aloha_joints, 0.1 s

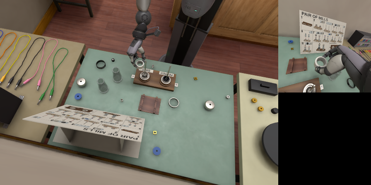R joints 147 16 17 113 49 14 -26, 556 -65 230, 17 47 -87, 94 -34 0, 21, tips 13 14 104, 13 59 105, 5 36 54, -8 31 51. Torso joints 809. Base. Camera 943 168 897, -35 -21 -91, -54 84 2
[2.567, 0.278, 0.299, 1.974, 0.853, 0.239, -0.448, 0.26, 0.013, 0.014, 0.104, 0.013, 0.059, 0.105, 0.005, 0.036, 0.054, -0.008, 0.031, 0.051, 0.809, 0.000, 0.000, 0.000]

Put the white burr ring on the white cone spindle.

[2.659, 0.357, 0.336, 2.176, 0.802, 0.360, -0.405, 0.08, 0.013, 0.026, 0.102, 0.014, 0.048, 0.103, 0.005, 0.036, 0.054, -0.008, 0.031, 0.051, 0.809, 0.000, 0.000, 0.000]
